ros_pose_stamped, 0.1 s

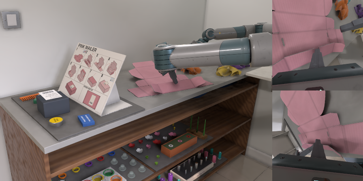R 680 -194 945, 26 60 -76, -68 -44 -58, 0. L 663 -51 888, -3 -56 -83, -43 -74 51, 0. Base. Camera -78 1256 1381, 58 -73 -35, -78 -63 2
right_pose: {position: {x: 0.6802, y: -0.1938, z: 0.9448}, orientation: {x: -0.848, y: 0.398, z: 0.010, w: 0.348}}
right_gripper: {position: 0.0000}
left_pose: {position: {x: 0.6630, y: -0.0511, z: 0.8875}, orientation: {x: 0.931, y: -0.216, z: 0.053, w: 0.289}}
left_gripper: {position: 0.0000}
base: {forward: 0.0000, left: 0.0000, turn_left: 0.000}

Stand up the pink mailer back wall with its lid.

right_pose: {position: {x: 0.6759, y: -0.2253, z: 0.9563}, orientation: {x: -0.797, y: 0.482, z: 0.061, w: 0.358}}
left_pose: {position: {x: 0.6592, y: -0.0458, z: 0.8711}, orientation: {x: 0.936, y: -0.213, z: 0.038, w: 0.277}}
base: {forward: 0.0001, left: 0.0000, turn_left: 0.000}
